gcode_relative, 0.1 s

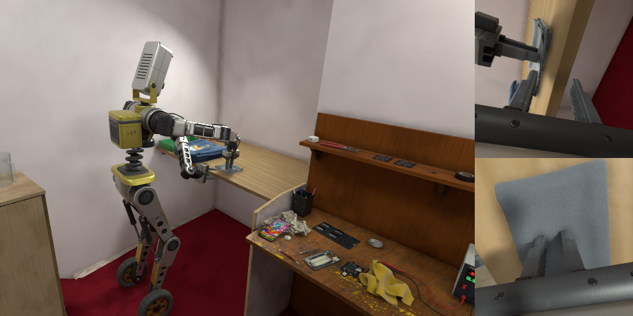R 555 -85 843, 0 14 -99, 100 1 0, 22. L 418 -106 832, 96 10 -27, -26 -2 -96, 45. Base. Camera -548 -1417 1492, 63 71 -32, 76 -64 6

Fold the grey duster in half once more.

G4 P0
